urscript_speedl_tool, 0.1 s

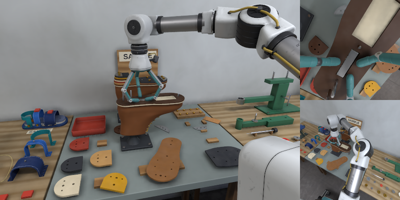R -33 306 694, 2 100 2, 23 2 -97, 33, tips 0 -27 167, 18 11 167, -18 10 167. Base. Camera 485, 0 38 93, 100 0 0

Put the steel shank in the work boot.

speedl(in_tool([0.000, 0.000, 0.000, 0.00, 0.00, 0.00]), a=5)
rq_move(210)
set_thumb([0.000, 0.009, -0.003])
set_index([0.000, 0.000, 0.000])
set_middle([0.000, 0.000, 0.000])
set_base([0.000, 0.000, 0.00])
